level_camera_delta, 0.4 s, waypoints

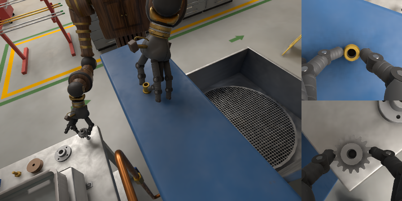R -466 737 419, -10 84 -54, -98 0 18, 49, tips 0 -34 145, 23 89 140, 0 33 146, -23 87 141. L -63 367 364, -36 86 -36, -64 5 76, 23, tips 0 21 145, 23 -81 144, 0 -20 146, -23 -79 145. Camera 919, -11 78 62, 99 14 0

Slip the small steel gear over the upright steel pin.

R501512500500500500485t500510498i500501499m500487497r500501500 L500500500500500500485t500492498i500500500m500512496r500500500
